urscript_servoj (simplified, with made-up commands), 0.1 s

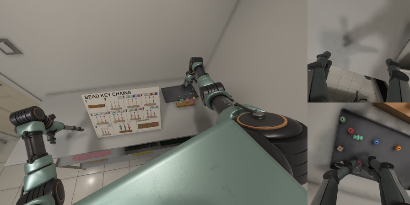R joints 45 34 38 23 -88 -124, 557 -568 841, 0 0 -100, -14 99 0, 7, tips 0 -12 146, 12 12 146, -12 12 146. L joints 23 17 90 17 -113 90, 522 340 876, 0 0 -100, 0 -100 0, 126, tips 0 75 145, 12 -74 147, -12 -74 147. Torso joints 734. Base. Camera 120 -33 1486, 52 -26 -81, -44 -90 0
right: servoj([0.7787, 0.5944, 0.6614, 0.4082, -1.5361, -2.1701])
right: rq_move(241)
right: set_thumb([0.000, -0.012, 0.146])
right: set_index([0.012, 0.012, 0.146])
right: set_middle([-0.012, 0.012, 0.146])
left: servoj([0.4054, 0.2965, 1.5712, 0.2957, -1.9759, 1.5706])
left: rq_move(0)
left: set_thumb([0.000, 0.075, 0.145])
left: set_index([0.012, -0.074, 0.147])
left: set_middle([-0.012, -0.074, 0.147])
set_torso([0.734])
set_base([0.000, 0.000, 0.0000])

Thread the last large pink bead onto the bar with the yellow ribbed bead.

right: servoj([0.7351, 0.6070, 0.7386, 0.4351, -1.5718, -2.1609])
right: rq_move(249)
right: set_thumb([0.000, -0.010, 0.145])
right: set_index([0.012, 0.010, 0.146])
right: set_middle([-0.012, 0.011, 0.146])
left: servoj([0.4045, 0.2968, 1.5731, 0.2962, -1.9764, 1.5712])
set_base([0.000, 0.000, -0.0002])
